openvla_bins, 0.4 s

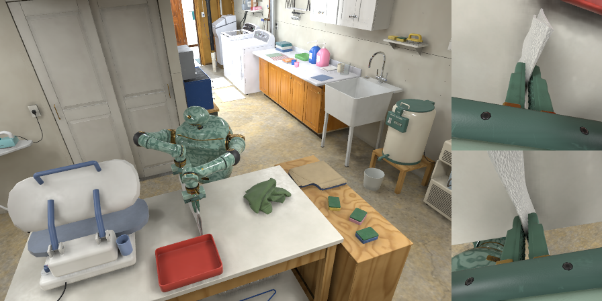R -251 182 1737, 8 86 51, -94 23 -25, 6. L -152 308 1510, 10 88 46, -93 24 -26, 6. Base. Camera 1162, -8 -86 -51

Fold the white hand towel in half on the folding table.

146 139 140 126 127 127 17 146 139 140 129 127 131 16 128 128 128
